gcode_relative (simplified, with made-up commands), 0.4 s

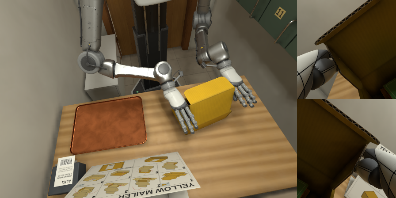R 574 -83 117, 42 4 -90, 90 3 43, 39, tips 30 105 101, 29 155 105, 5 166 110, -19 156 105. L 557 174 117, 42 1 -91, -90 -6 -42, 39, tips 30 -105 101, 29 -155 105, 5 -166 110, -19 -156 105. Base. Camera 807 -281 751, -52 11 -85, 32 94 -7

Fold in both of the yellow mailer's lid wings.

T1 G91 G1 X-31.8 Y-3.2 Z-32.5 A0.0 B0.0 C6.1 S39.3
T1 M100 (thumb) 0.3 2.3 -2.1
T1 M100 (index) -0.5 1.2 -1.1
T2 G91 G1 X-33.1 Y0.6 Z-33.4 A-0.1 B0.1 C-6.1 S41.7
T2 M100 (thumb) 0.0 0.0 -1.1
T2 M100 (index) -0.6 0.0 0.5
